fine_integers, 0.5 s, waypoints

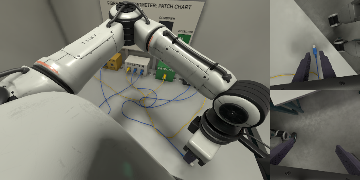R 283 -543 233, 0 0 -100, 0 -100 0, 128. L 328 0 54, -1 -5 -100, -99 12 0, 27. Base. Head 45 45. Camera 127 58 454, 50 50 -71, 71 -71 0
28289,-54261,23329,31416,-5,-1,12800,32764,41,5372,20573,-23212,541,2737,0,0,0,7869,7870

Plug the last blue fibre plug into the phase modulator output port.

28291,-54255,23332,31416,-3,1,12800,32630,-94,1543,20589,-23195,546,2737,-7,-1,0,7869,7870
